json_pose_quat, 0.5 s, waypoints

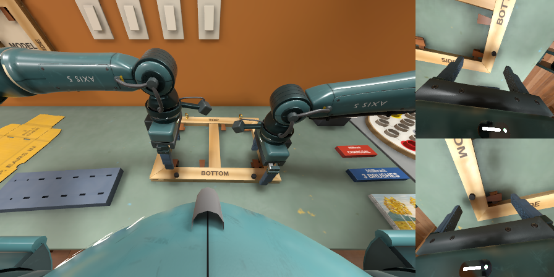R 342 -157 857, 1 0 -100, 100 -2 1, 110. L 349 97 914, 0 6 -100, -100 2 1, 90. Base. Head 0 47. Camera 109 0 1218, 68 0 -73, 0 -100 0
{"right": {"position": [0.342, -0.157, 0.857], "rotation": [0.007, 0.715, 0.699, 0.003], "gripper": 0.110}, "left": {"position": [0.349, 0.097, 0.914], "rotation": [0.018, -0.699, 0.715, 0.021], "gripper": 0.090}, "base": [0.000, 0.000, 0.000], "head": [0.000, 0.822]}

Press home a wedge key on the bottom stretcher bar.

{"right": {"position": [0.342, -0.157, 0.851], "rotation": [0.005, 0.715, 0.699, 0.002]}, "left": {"position": [0.349, 0.096, 0.914], "rotation": [0.018, -0.699, 0.714, 0.021]}}
